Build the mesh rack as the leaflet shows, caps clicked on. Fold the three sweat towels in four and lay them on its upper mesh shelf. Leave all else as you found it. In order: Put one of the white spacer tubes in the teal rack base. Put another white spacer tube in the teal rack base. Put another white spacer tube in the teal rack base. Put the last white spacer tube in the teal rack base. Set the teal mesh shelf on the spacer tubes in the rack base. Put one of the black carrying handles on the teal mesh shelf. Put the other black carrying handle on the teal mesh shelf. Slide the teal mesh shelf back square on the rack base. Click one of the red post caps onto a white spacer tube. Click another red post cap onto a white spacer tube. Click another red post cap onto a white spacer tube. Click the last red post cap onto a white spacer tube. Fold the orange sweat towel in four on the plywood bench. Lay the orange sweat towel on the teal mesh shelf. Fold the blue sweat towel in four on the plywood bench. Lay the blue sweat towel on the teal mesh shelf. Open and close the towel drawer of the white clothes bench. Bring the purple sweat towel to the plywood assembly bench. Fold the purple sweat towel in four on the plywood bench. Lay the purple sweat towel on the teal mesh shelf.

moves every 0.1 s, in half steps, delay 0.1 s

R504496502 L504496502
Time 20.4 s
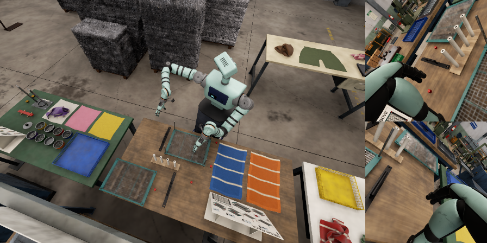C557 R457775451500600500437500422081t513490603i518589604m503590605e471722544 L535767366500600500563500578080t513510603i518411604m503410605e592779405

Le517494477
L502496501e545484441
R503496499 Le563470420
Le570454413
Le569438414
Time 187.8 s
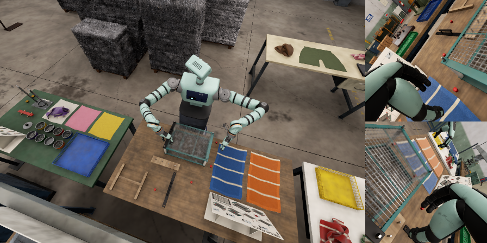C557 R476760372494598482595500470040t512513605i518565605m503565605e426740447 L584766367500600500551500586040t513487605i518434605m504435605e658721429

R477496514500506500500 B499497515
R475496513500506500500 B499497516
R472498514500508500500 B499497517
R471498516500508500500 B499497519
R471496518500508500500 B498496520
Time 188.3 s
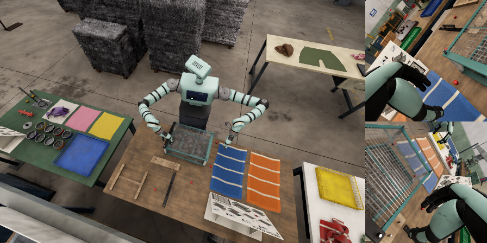C557 R475760372494598482595500470040t512513605i518565605m503565605e424740446 L591766371500600500546500589040t513487605i518434605m504435605e661721437

R468498519500508500500 B498496521
R465496520500510500500 B498496522
R465496520500510500500 B498496522
R466498518500508500500 B499496522
R466498518500508500500 B499496523
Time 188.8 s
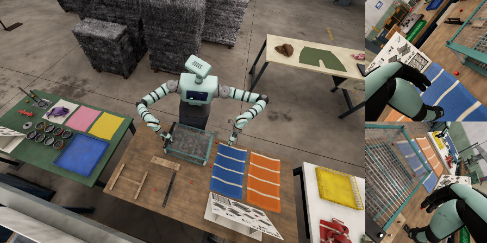C557 R475760373494598481595500469040t512513605i518565605m503565605e420739445 L599766377500600500538500592040t513487605i518434605m504435605e664721448

R464498517502510501500 B498496524
R465498522502510501500 B498496524
R466496523500510500500 B498495523
R465496520500510500500 B498495523
R463498519500510500500 B498496523
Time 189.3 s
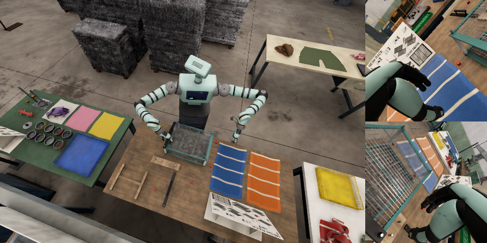C557 R475760373494598482595501469040t512513605i518565605m503565605e416738444 L608766384500600500529500596040t513487605i518434605m504435605e666721461

R466498518500508500500 B499496523
R469498517500508500500 B499496522
R469498517500508500500 B498496521
R469496517500508500500 B498497520
R470496520500508500500 B499497519
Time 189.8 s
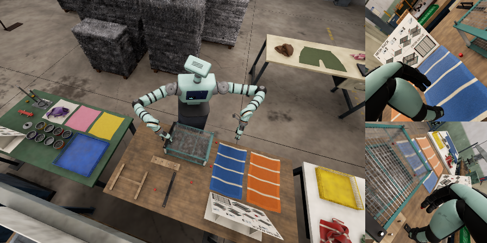C557 R474760373494598482595500469040t512513605i518565605m503565605e413735443 L616766391500600500521500598040t513487605i518434605m504435605e666721473

R475496518500508500500 B499497518
R477498514502508501500 B499497517
R477498512500506500500 B499497515
R478498510500504500500 B499497514
R480498511500504500500 B499498513
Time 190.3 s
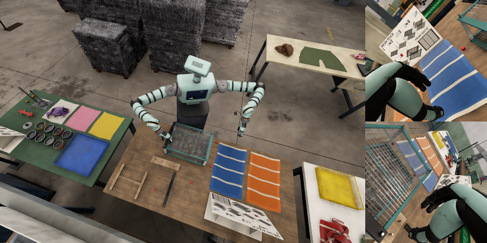C557 R474760373494598481595500469040t512513605i518565605m503565605e411732442 L622766398500600500514500599040t513487605i518434605m504435605e667721483

R484496511500504500500 B499498511
R489496510500504500500 B499498508
R490496509500504500500 B499499507
R491498505 B500499505
R496498505 B500499504
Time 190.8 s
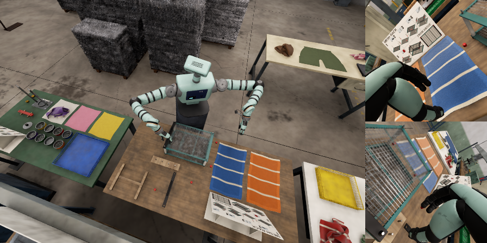C557 R474760373494598482595500469040t512513605i518565605m503565605e410730442 L625766402500600500510500599040t513487605i518434605m504435605e666721488

R497498503
hold
hold
hold
B500499504
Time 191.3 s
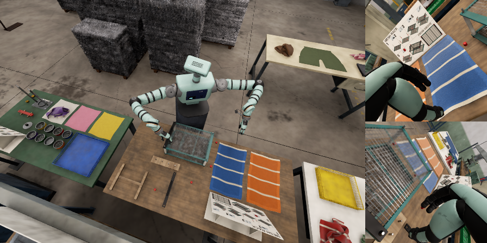C557 R474760373494598482595500470040t512513605i518565605m503565605e410729442 L625766402500600500510500600040t513487605i518434605m504435605e666721489

B499498512
B498496522
B498495533
B497493543
B497491551
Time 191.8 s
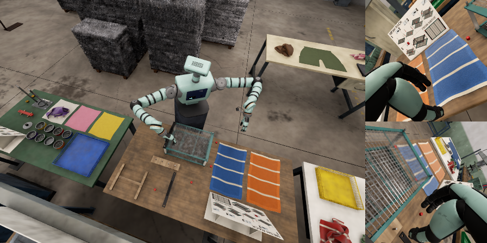C557 R483760369495598481597500478040t512513605i518565605m503565605e413729435 L631766411500600500501500600040t513487605i518434605m504435605e665721499

B496490558
B496489565
B496488571
B495487574
B495487576
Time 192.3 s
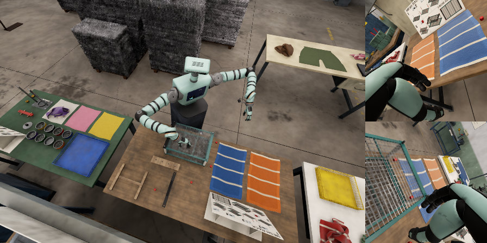C557 R511760362500598481600500502040t512513605i518565605m503565605e426729410 L645766439500600500477500597040t513487605i518434605m504435605e657721531

B495487577
B495487577
B496487575
B496488570
B496489564
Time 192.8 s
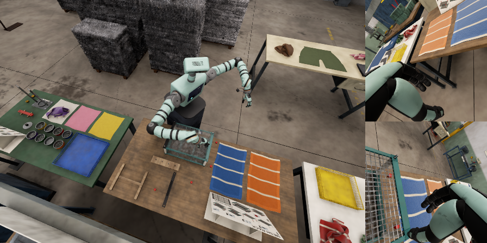C557 R546760363506598482595500531040t512513605i518565605m503565605e451730383 L651766476500600500449500586040t513487605i518434605m504435605e636721567

B496490558
B497491551
B497493542
B498494532
B498496522
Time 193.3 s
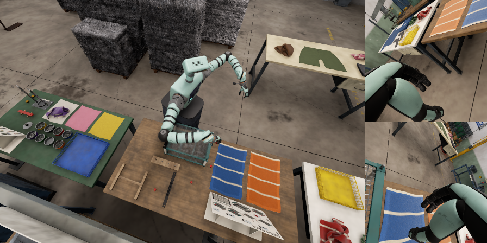C557 R569760369509598483587500549040t512513605i518565605m503565605e473729370 L650766500500600500433500575040t513487605i518434605m504435605e615721588

B499498512
hold
hold
hold
Re505514498
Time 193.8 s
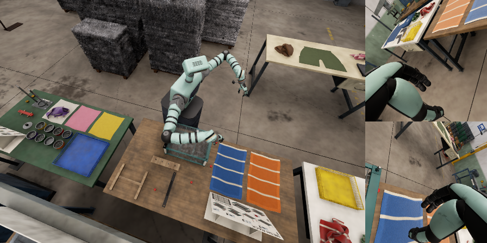C557 R572760371510598483585500552040t512513605i518565605m503565605e478730368 L649766504500600500431500572040t513487605i518434605m504435605e610721592

Re508532497
Re512542497
Re519546497
R491500496500502500500e509542499
R481500488500504500500e495520502
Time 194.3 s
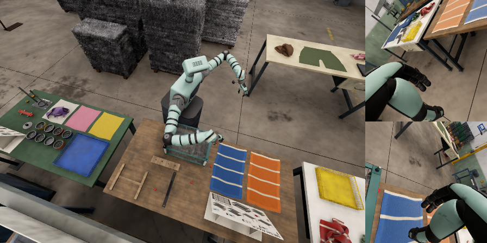C557 R572760371510598483585500552040t512513605i518565605m503566605e480738367 L649766504500600500431500572040t513487605i518434605m504435605e610721592

R467500475500508500500e469500506
R454502465500512500500e457490510
R446504457500514500500
R442506453500514500500
R442506453499514502500
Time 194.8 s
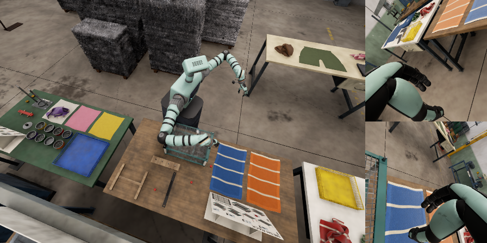C557 R561761361509598483590499543040t512513605i518565605m503566605e470738369 L649766504500600500431500572040t513487605i518434605m504435605e610721592

R444504454499514502500
R444504454498516499500
R442504453497516501500
R442504453499514502500
R444504454500514500500
